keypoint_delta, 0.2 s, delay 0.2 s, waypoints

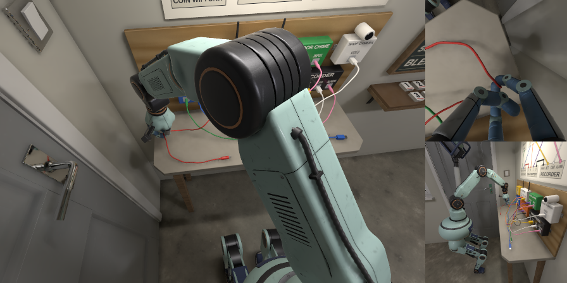R -177 586 407, -6 100 6, -67 -9 74, 12, tips 0 28 102, 6 2 145, -6 2 145. Base. Head -8 57. Camera 1396, 0 84 54, 100 0 0

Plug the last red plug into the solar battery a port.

R506522506497500503503500497t500499498i498500499m502500499 B500500500 E500500
